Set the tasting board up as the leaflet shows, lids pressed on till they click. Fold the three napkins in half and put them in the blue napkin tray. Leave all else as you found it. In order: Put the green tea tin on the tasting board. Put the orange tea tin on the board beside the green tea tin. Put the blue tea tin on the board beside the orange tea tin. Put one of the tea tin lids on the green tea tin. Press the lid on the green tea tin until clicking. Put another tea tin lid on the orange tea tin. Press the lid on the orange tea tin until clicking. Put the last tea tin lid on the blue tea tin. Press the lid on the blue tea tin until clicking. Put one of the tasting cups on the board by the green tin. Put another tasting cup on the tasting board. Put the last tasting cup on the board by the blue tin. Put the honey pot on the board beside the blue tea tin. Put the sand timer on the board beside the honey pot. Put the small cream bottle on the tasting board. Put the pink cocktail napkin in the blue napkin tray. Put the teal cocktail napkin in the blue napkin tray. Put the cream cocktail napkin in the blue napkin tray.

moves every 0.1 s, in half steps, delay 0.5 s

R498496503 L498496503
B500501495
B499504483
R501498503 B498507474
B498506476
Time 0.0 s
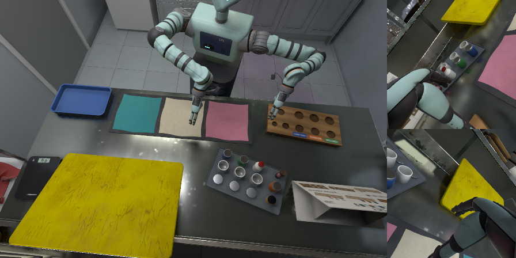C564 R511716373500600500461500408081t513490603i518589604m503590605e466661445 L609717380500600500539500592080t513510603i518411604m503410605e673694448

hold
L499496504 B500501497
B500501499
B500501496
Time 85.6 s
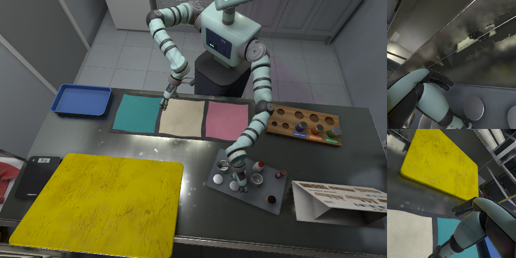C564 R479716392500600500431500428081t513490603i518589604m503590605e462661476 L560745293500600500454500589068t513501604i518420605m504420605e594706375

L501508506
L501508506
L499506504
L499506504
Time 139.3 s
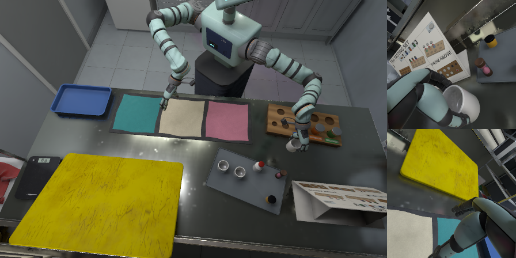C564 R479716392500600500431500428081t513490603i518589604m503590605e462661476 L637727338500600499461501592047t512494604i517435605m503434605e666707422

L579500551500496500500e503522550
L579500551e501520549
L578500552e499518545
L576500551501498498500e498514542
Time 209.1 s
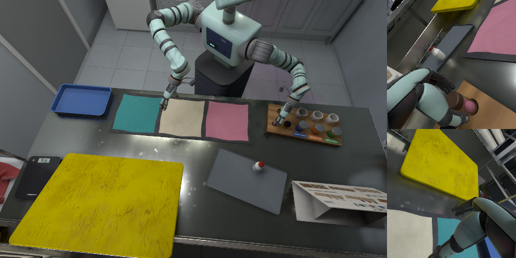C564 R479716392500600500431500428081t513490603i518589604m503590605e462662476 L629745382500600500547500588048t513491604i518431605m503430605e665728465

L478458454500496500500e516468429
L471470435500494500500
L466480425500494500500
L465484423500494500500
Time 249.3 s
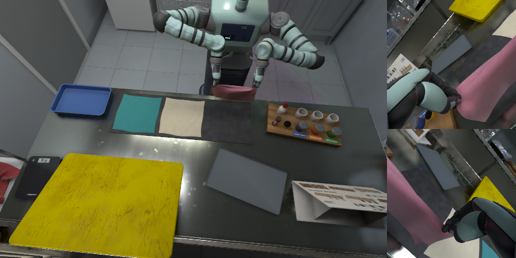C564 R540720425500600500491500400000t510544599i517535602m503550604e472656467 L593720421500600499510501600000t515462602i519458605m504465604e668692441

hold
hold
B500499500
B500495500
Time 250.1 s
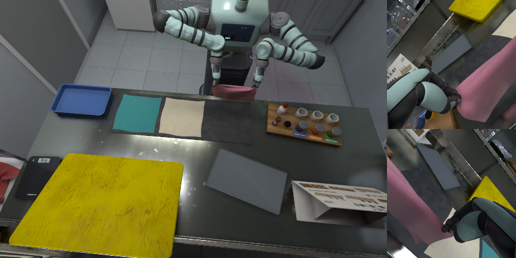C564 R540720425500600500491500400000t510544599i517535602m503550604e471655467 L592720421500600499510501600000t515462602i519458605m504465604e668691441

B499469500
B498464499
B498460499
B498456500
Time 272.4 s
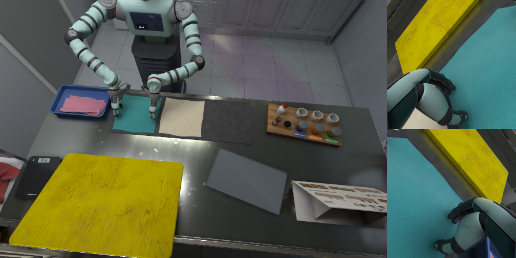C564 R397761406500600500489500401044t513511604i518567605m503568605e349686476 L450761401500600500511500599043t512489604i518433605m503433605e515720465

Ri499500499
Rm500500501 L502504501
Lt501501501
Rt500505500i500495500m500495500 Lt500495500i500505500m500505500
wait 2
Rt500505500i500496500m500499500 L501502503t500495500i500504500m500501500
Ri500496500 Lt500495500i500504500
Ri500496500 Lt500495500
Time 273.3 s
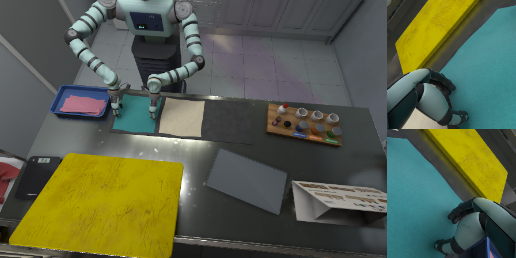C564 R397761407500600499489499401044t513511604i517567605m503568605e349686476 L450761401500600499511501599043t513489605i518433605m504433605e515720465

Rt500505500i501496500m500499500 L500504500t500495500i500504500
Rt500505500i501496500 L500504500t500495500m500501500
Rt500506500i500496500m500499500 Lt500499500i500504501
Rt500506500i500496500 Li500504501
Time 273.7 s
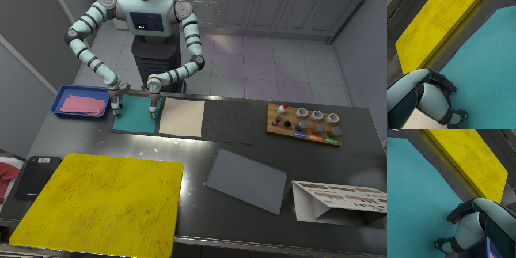C564 R397761406500600500489500401039t513513605i517561605m503568605e349686476 L450761401500600500511500599038t512487605i518439605m503433605e515720465

Rt500502499i500496500m501500500 Li500505500
Ri500496500 Li500507500
Ri500496500 L501504503
Rt500501500i500496500 Lt501486497i499510496m500505499
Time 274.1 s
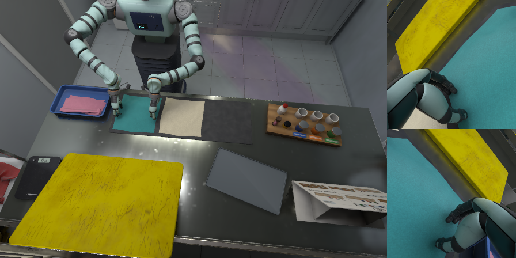C564 R397761407500600500489500401035t512514605i518556605m503569605e349686476 L450761401500600500511500599035t512486605i518443605m503433605e515720465

Ri500495500 Lt502473493i499518493m500510498
Ri500498500 Lt504466487i499523489m500513497
Rt501514498i499492497m500496500 L501500503t500504502i500494502m500499501
Rt502526493i499485493m500491498 Lt499508504
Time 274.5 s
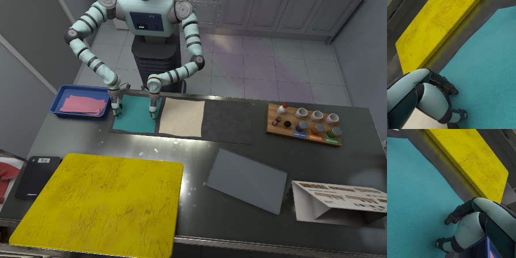C564 R397761407500600500489500401033t512514604i518552605m503568605e349686476 L450760401500600499511501599033t512486605i518446607m503434605e515720465

Rt503533487i499478489m500487497 Lt500506504i501492503
Rt503524489i499485492m500487497 L501500503t500500501
Rt503521491i499485493m500491499 Lt500498501
R501502503t503522490i499484492m500495499 Lt500497501
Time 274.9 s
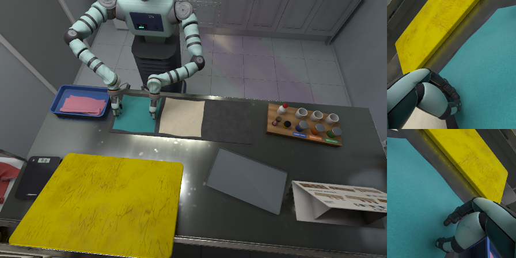C564 R397761406500600500489500401031t512515604i518550606m504568605e349686476 L450761401500600500511500599001t513465600i517459602m503443603e515720465

R499504502t503522490i499482492m500496500
R499506502t504523489i498480491m500496499 L500504500t500496500
Rt504523489i498479490m500496500 Lt500495500
Rt505524488i497478488m500496499 Lt500494500
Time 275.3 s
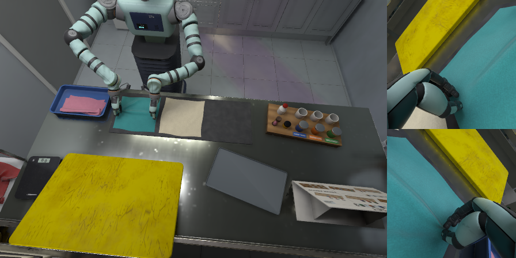C564 R397761407500600500489500401005t513531601i517542602m504555602e349687476 L450761401500600500511500599013t513470604i517451605m503438605e515720465

Rt505525488i497477488m500496500 Lt501492497i500505498m500503499
Rt505526487i497477487m500497499 Lt503479491i499514495m500509498
R502508501m500497499 Lt504468482i499520491m500513496
R501506503t506527486i496477486m500496498 Lt504471482i499518491
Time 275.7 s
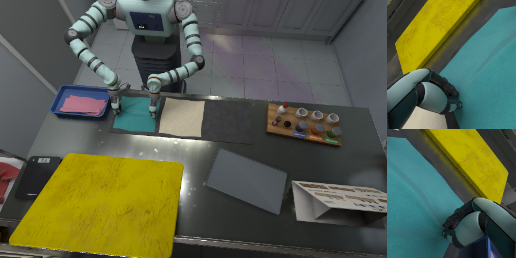C564 R397761407500600500489500401000t511533602i518541605m504550602e349687476 L449761401500600500511500599012t513468605i518450605m503437605e515720465

Lt506475484
Lt507483489
Ri496478487m500495499 Li499510494
R501496503500500500500 Lt503510506i501495504m500500503
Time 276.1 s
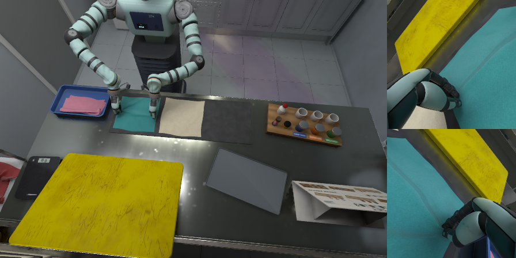C564 R397761406500600500489500401000t511533602i518540605m504548602e349687476 L449761401500600500511500599000t513461603i517455604m503442604e515720465

Rt506527486m500495498 Lt503509506
R500498500m500494498 Li500497503m500501502
Lt503503502i500500501m500502501
Li500502500m500503501
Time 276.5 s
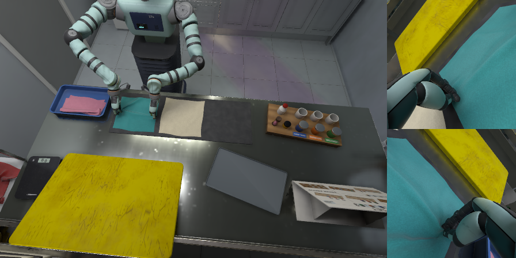C564 R397761406500600500489500401000t510534602i518539605m504548602e349686476 L449761401500600500511500599000t510451598i517462601m503446602e515720465

Rt508524487m501493497 Lm500504501
Lm500502501
Lt505488496i499506498m500503499
Lt506477489i498514493m501507496
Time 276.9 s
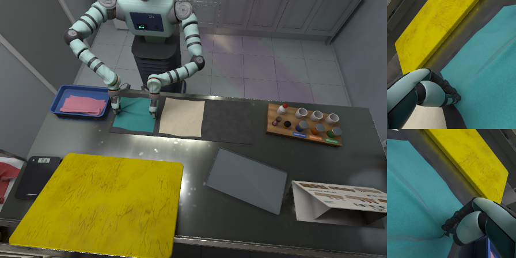C564 R397761406500600500489500401000t508537601i518537604m503549604e349686476 L449761401500600500511500599000t509457603i518460604m503447605e515720465

Lt508470482i497520489m501511495
Rt508524487
hold
Lt508476485
L501502503
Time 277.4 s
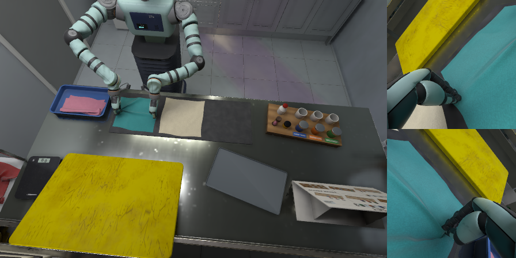C564 R397761406500600500489500401000t509538601i518537604m504549604e349686476 L449761401500600499511501599000t510454603i518460605m503449605e515720465

hold
hold
hold
hold
hold
hold
hold
hold
hold
hold
hold
hold
hold
hold
hold
hold
hold
hold
hold
Li498517490
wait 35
L501494503t508477485i498515491m500511495
L501488503t506490494i499505497m500504498
L499482502t504516503i501483503m500490500
Ri497484490m500491496 L496482502t503537504i501472503m500481500
Ri498490493 L493486503t504538504i501468502m500482500
L493488503t503531501i500476500m500489500
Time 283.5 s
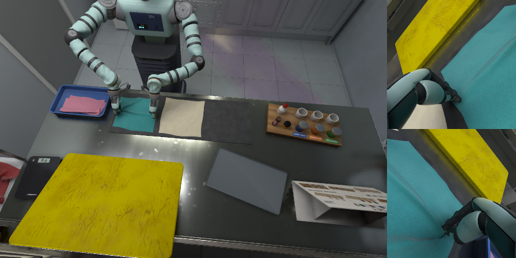C564 R397761406500600500489500401000t508539601i518536603m504550604e349686476 L450761401500600500511500599000t509451601i517463603m504448605e515720465

L493492503
L492494504t500506499
L491498503
L491500503
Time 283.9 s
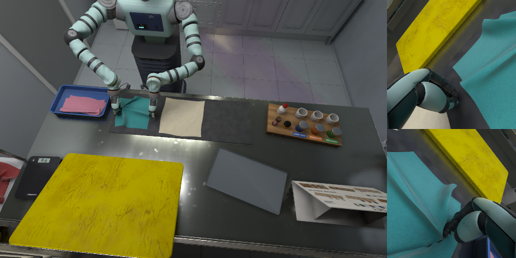C564 R397761406500600500489500401000t508543599i516528599m503551605e349686476 L449758401500600500511500599030t512478605i518440606m503432605e515719464

L492500504
L493500503
L493502503
L496504502
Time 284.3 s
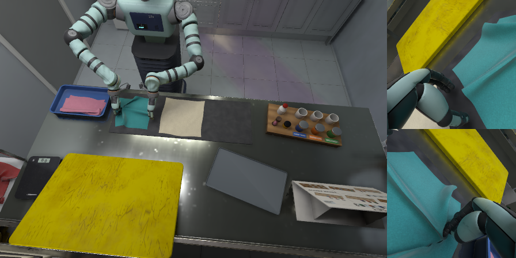C564 R397761406500600500489500401000t508543599i516527599m503551605e349686476 L447757401500600500511500599051t513492604i517429605m503428605e513719464

L499504502
L501506503
L501506503
L501506503
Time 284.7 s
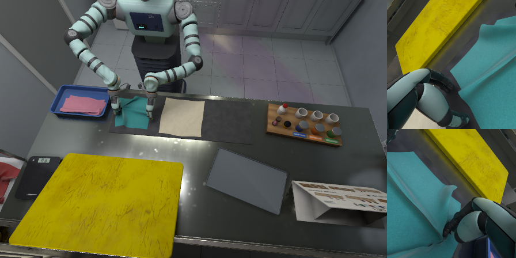C564 R397761406500600500489500401000t508543599i516527598m503551605e349686476 L445758401500600500511500599051t513493604i517429605m503428605e512719464

hold
hold
hold
L501498503
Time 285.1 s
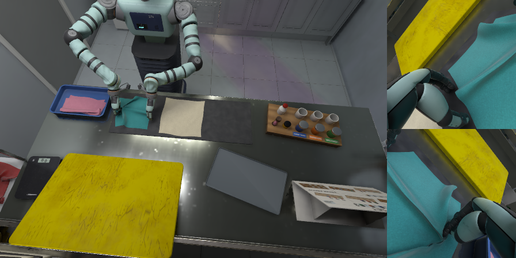C564 R397761406500600500489500401000t508543599i516527598m503551605e349686476 L445760401500600500511500599052t513493604i517429605m503428605e512720464

L501500503
L499500502
L499502502
hold
L501502503
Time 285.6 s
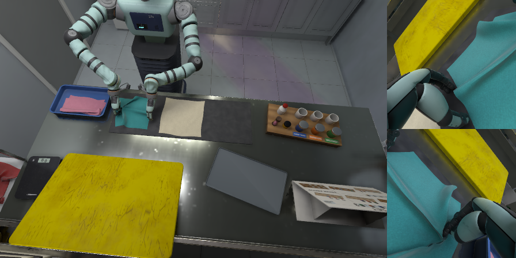C564 R397761406500600500489500401000t508543599i516527598m503551605e349686476 L445761401500600500511500599052t513493604i517429605m503428605e512720464

hold
L501504503
Lt500500501m501499501
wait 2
Lt500501500
hold
L499504502
Lt500501500
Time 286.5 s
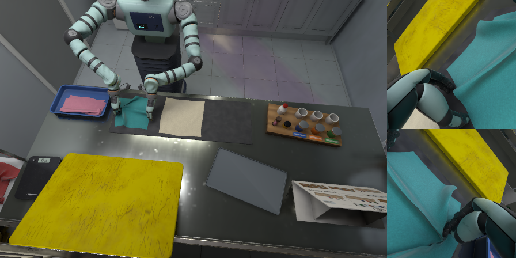C564 R397761406500600500489500401000t508543599i516527598m503551605e349686476 L445761401500600500510500599051t513492605i517429605m503428605e512720464

Lt500501500
hold
hold
L499496504503502499500t500495500i500504500m500502500
L499488504t501482498i500513499m500506499
L497482505t502470493i500520497m500511498
L492480504t500504500i500497500m500499500
L489484505
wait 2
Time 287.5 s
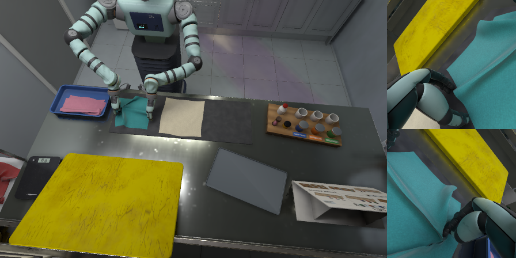C564 R397761406500600500489500401000t508543599i516527598m503551604e349686476 L445760401500600501511499599047t513490605i517431605m504430605e511720464

hold
L501500503
L501504503
L501506503
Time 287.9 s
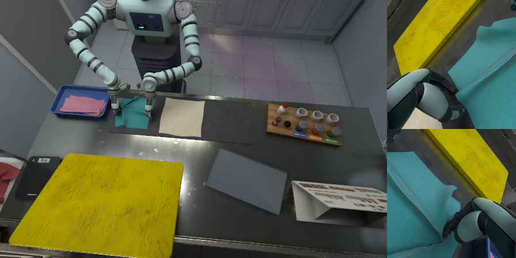C564 R397761406500600500489500401000t508543599i516527598m503551604e349686476 L444758402500600501511499599042t513486604i518433605m504431605e510719464

L501506503
L502506501
hold
L501500503
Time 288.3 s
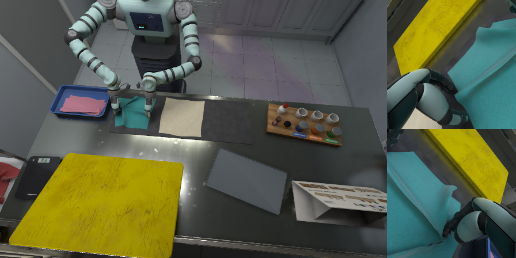C564 R397761406500600500489500401000t508543599i516527598m503551604e349686476 L444758402500600501511499599047t513491605i518431605m504430605e510719464

L501500503
L499502502
hold
L501500503
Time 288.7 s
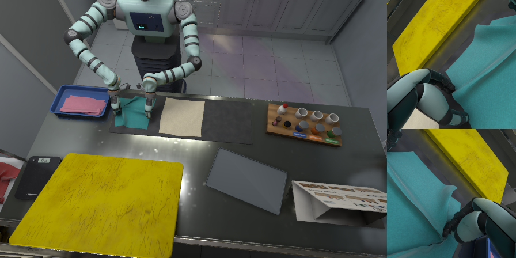C564 R397761406500600500489500401000t508543599i516527598m503551604e349686476 L444760402500600501511499599047t513491605i518431605m504430605e510720464

L501500503
Li500499501
L501500503
hold
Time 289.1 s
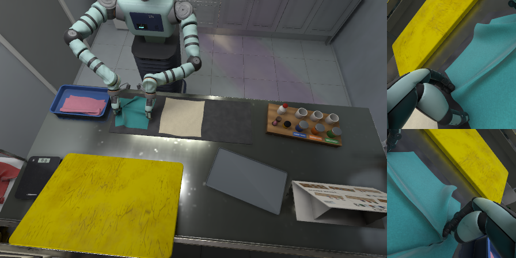C564 R397761406500600500489500401000t508543599i516527598m503551604e349686476 L443761402500600501511499599047t513491605i517431605m504430605e510720464

L502502501i501499500
Rt508518490
L502496501
L500490500500500500500
L496484499
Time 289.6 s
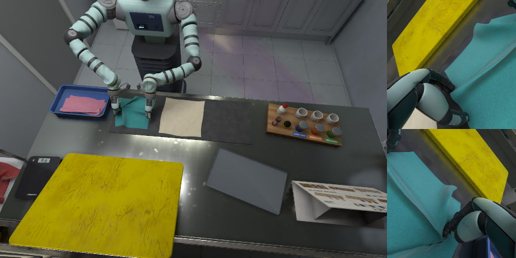C564 R397761406500600500489500401000t508543599i516527598m503551604e349686476 L443761402500600501511499599048t513491605i517431606m504430605e510721464

L494482501
L488484504i500501500
L482488505
L481494504
L481500504
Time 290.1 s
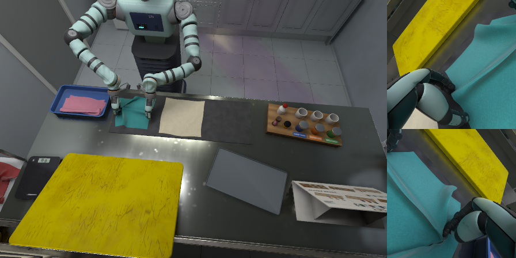C564 R397761406500600500489500401000t508543600i516527598m503551604e349686476 L443759401500600500511500599048t513491605i518430605m504430605e510720464

L483506503
L488510504
L493510503
L499508502
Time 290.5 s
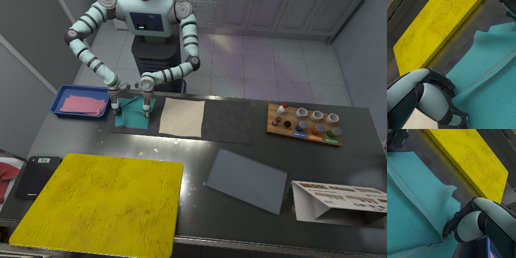C564 R397761406500600500489500401000t508543600i516527598m503551605e349686476 L440757402500600501511499599048t513491605i518431605m504430605e507719463

L501504503
hold
L501498503
hold
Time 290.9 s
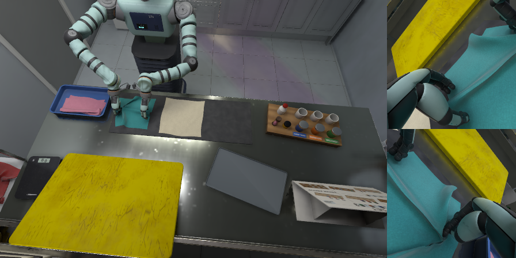C564 R397761406500600500489500401000t508543600i516527598m503551605e349686476 L437760402500600501511499599048t513491605i518431605m504430605e504720463

hold
L501500503i499500500
L501502503m500501501
hold
L501504503
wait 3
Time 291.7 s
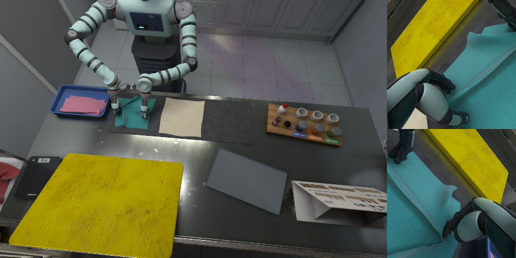C564 R397761406500600500489500401000t508543600i516527598m503551605e349686476 L437761402500600500511500599048t513491605i517431605m503430605e504721464

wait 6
Lt500496500i500504500m500504500
Lt500495500m500505500
Ri499492495 Li501505500
Lt500495500i501505500m501500500
L501502503i500505500
Ri498490493 Lt500496500i500505500
Lt500495500
Li500506500m499500500
L502504504t500495500i500501500
hold
Lt500495499
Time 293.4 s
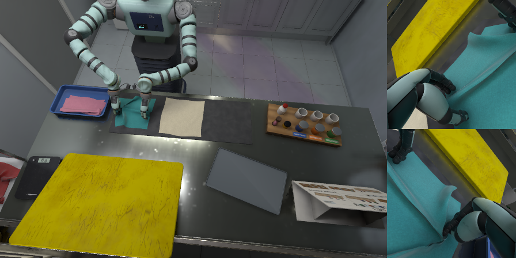C564 R397761406500600500489500401000t508543600i516528599m503551605e349686476 L437761402500600500511500599043t513488605i518434606m504431605e504721464

L501502503
Li500501499
Ri499492494 L501504503t500497500
hold
hold
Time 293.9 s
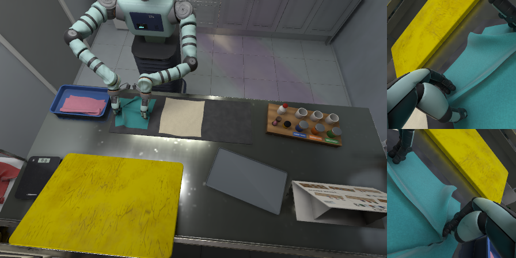C564 R397761406500600500489500401000t508543600i516527599m503551605e349686476 L437761402500600500511500599040t513484605i518433606m503431605e505721464

Lt500498500
Lt500497500
Li500499500
hold
Lt500497500
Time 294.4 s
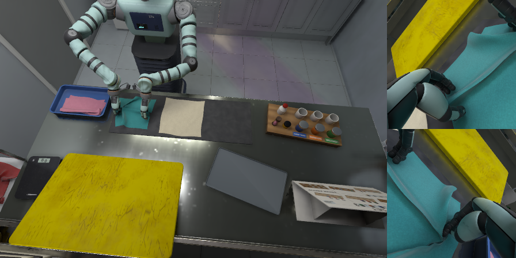C564 R397761406500600500489500401000t508544600i516527598m503551605e349686476 L437761402500600500511500599035t513480604i518434605m503430605e504721464

Lt500496500m501500500
L502502501
Lt500496500
Lt500495500
Lt500497499i500502500m500501500
Lt501484495i500510499m500506500
Lt503473489i499518497m500510499
Lt504470486i499520495m500512498
Lt503480490i500515496m500512498
L502502504t501487494i500512496m500510498
L501502503t502487494i500514496m500507499
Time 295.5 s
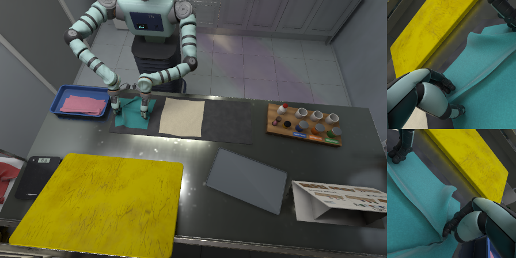C564 R397761406500600500489500401000t508544599i516527598m503551605e349686476 L437761402500600501511499599029t513475604i518436605m504430605e504721464

Lt502486493i499515495m500505499
Lt502486492i499516494m500504499
Lt502485492i499517494m500504499
hold
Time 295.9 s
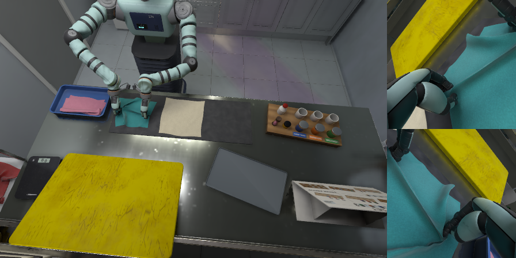C564 R397761406500600500489500401000t508544599i516527598m503551605e349686476 L437761402500600500511500599000t515456598i518446603m504443603e504721464

Li499518494
Lt502484491i499519493m500504499
hold
hold
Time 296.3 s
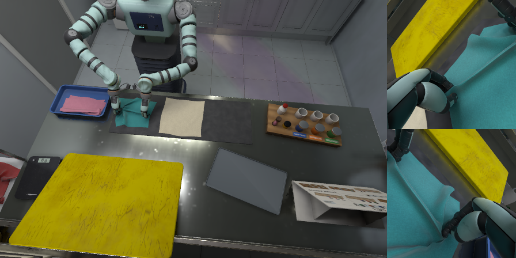C564 R397761406500600500489500401000t508544599i516527598m503551605e349686476 L437761402500600500511500599000t514455598i517445604m504447602e504721464

Rt508516491i499494496m501491496
Rt506502499i501508504m501500499 Lt503483490m500504499
Rt505478505i503530508m500513501
Rt505464505i503540506m500520501 Li500520492
Rt505460504i502538504m500520500
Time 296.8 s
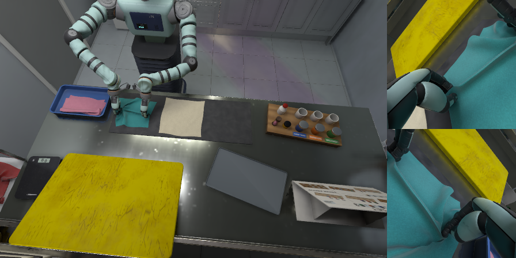C564 R397761406500600500489500401000t508544599i516527598m503551605e349686476 L437761402500600500511500599000t514455599i516445605m504447603e504721464

Rt504466500i499530499m500515500
Rt501485499i498520497m500510499
Rt500493499i498513497
Rt499506501i500495501m501500500
Rt500522500i500481501m500491500
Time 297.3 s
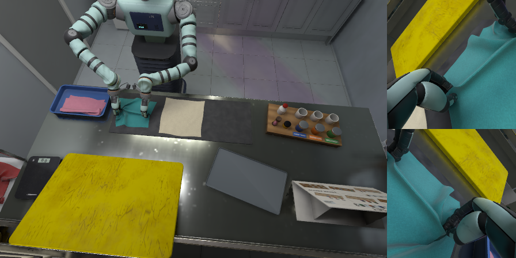C564 R397760407500600500489500401025t512522604i519555606m503565605e349686476 L437761402500600500511500599000t513455599i516445605m503447603e504721464

Rt501534496i500473499m500486499
Rt502535492i500476496m500486498
Ri500483496m500487498
Rt500507498i500492499m500490499
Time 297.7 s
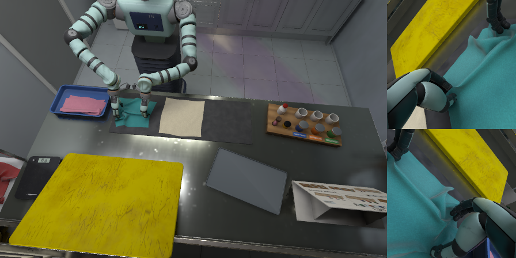C564 R397761406500600500489500401065t514501604i517580603m503576604e349686476 L436761402500600500512500599000t513455599i515445605m503447603e504721464

R502496501t499495503i500499502m500494501
Rt499493503
R503498499t499494503m500498501
R503498499t499495502i500501501
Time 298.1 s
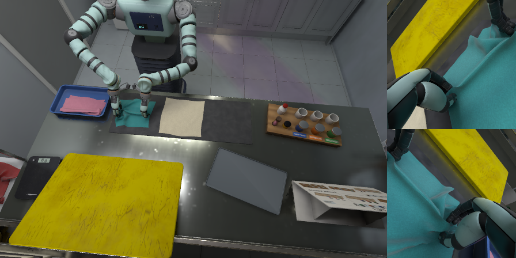C564 R397761406500600500489500401010t514534600i517551602m504562603e349687476 L436761402500600500512500599000t513455599i515445605m503447603e504721464

Rt500496502m500499501
Rm500499501
hold
Rm500499500
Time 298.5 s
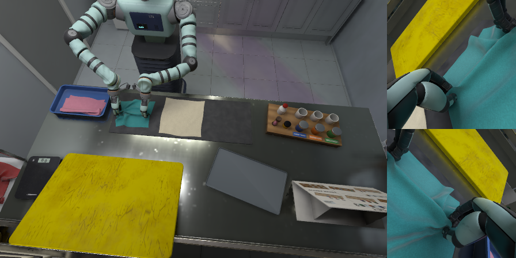C564 R397761406500600500489500401007t513531602i517549604m504554604e349686476 L436761402500600500512500599000t513455599i515445605m503447603e504721464

hold
Rt500499501
hold
Rt500498500
Rm500499500
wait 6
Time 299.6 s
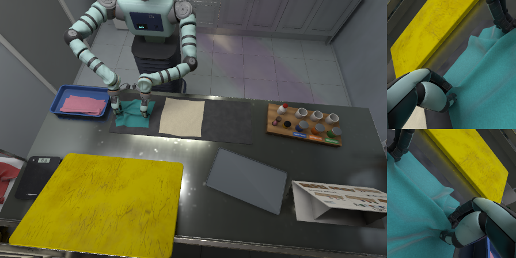C564 R397761406500600500489500401012t513526604i517550604m504552605e349686476 L436761402500600500512500599000t513455599i515445605m503447603e504721464

R502494501
R503490502
R503488502i500500501
R502488501t500497501i500506501m500504500
R502486501t500491501i500512501m500510501
R502488501t500486500i500516500m500515500
R503490499t500484500i500516500m500515500
R503492499m500511500
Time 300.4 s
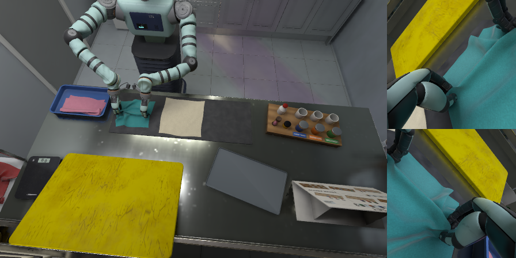C564 R397759406500600500489500401012t513526604i517550605m504551605e349686476 L436761402500600500512500599000t513455599i515445605m503447603e504721464

R502494501m500506500
hold
hold
hold
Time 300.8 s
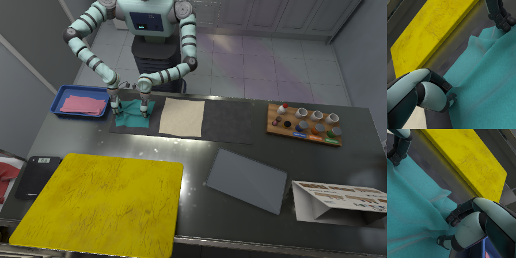C564 R397757406500600500489500401040t513513604i517566606m503566605e349684476 L436761402500600500512500599000t513455599i515445605m503447603e504721464

hold
hold
hold
hold
R497498498
